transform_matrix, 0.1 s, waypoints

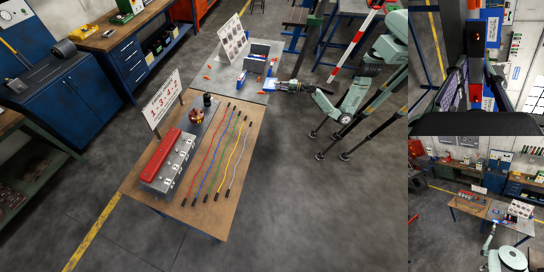R 792 -13 25, 94 -30 -15, 14 -4 99, 27. Base. Camera 1204 1137 947, 11 -56 -82, -99 -9 -7
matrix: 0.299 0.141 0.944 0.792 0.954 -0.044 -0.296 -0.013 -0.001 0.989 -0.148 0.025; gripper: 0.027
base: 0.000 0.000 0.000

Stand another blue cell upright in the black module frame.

matrix: 0.299 0.295 0.907 0.798 0.954 -0.097 -0.283 -0.015 0.004 0.951 -0.310 0.041; gripper: 0.017
base: 0.000 0.000 0.001
